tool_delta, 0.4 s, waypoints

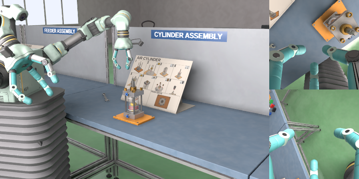R -258 197 793, 62 75 -24, -69 67 28, 86, tips 0 -51 147, 45 25 147, -45 25 147. L -56 251 1499, 2 100 -2, 59 -3 -81, 38, tips 0 27 147, 23 -14 147, -23 -13 146. Base. Camera 504, 0 24 97, 100 2 0

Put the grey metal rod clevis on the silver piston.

R500500500500500500501t500499500i500500500m499500500 L577379492497499436501t500501500i500500500m500500500 B500500500
